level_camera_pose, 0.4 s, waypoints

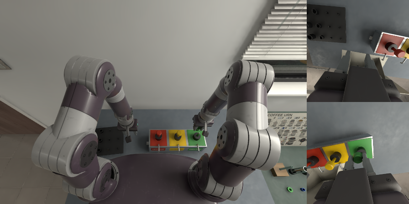R 264 734 325, 0 100 1, 100 0 -1, 29. L -127 709 287, 0 100 0, 100 0 0, 46. Base. Head 0 55. Camera 1734, 0 82 57, 100 0 0
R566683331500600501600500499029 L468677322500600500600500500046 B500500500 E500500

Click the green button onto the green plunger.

R567684330500600501600500500023 L468677322499600500600501500046 E501500
